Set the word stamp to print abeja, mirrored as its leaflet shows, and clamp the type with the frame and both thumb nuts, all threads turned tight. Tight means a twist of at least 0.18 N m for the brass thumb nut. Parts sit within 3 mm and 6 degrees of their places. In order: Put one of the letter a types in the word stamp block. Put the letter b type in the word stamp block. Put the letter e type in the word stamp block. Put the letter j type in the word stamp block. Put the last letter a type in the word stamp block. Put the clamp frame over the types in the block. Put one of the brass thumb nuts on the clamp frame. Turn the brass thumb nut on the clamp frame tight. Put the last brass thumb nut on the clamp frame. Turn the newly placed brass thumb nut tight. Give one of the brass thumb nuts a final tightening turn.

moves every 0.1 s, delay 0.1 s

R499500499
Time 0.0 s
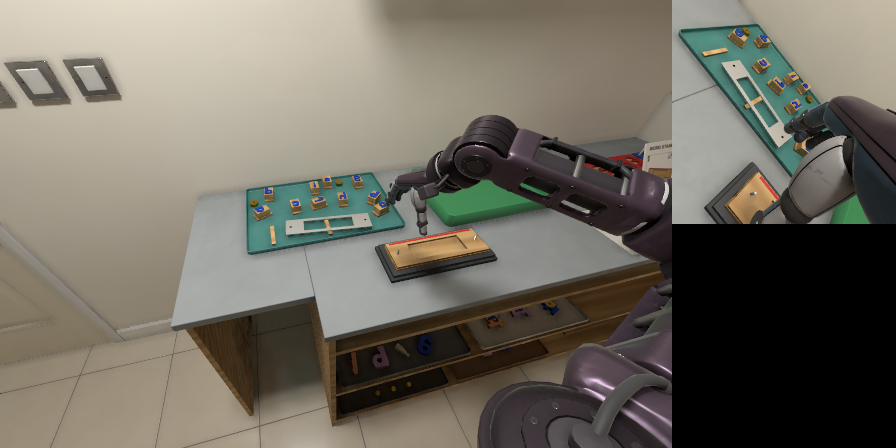C542 R532587353500600500451500587081t513490603i518589604m503590605r489590602l476588586e598554294 E471542

E490498
E465493
R499499500 E433487
E407482
E399481
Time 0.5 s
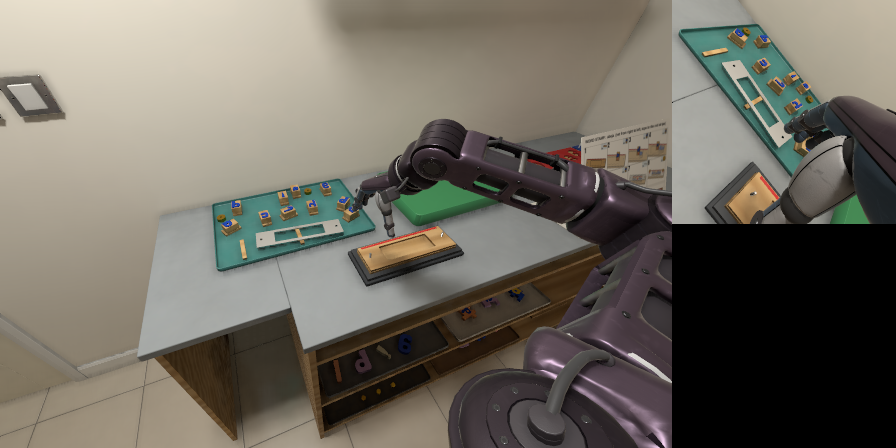C540 R511588357500600500437500578081t513490603i518589604m503590605r489590602l476588586e585555310 E461540

E412483
E442489
hold
hold
hold
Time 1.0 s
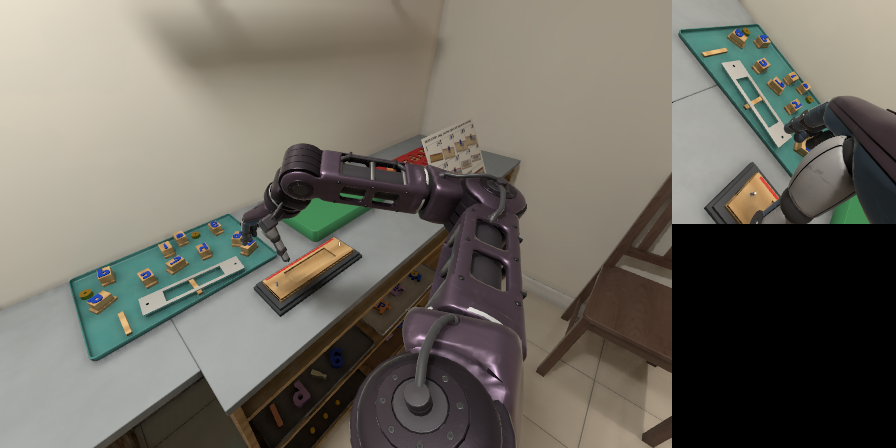C536 R464589352500600500413500550081t513490603i518589604m503590605r489590602l476588586e551556335 E440536

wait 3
E501500
E516505
E543514
E570523
E582527
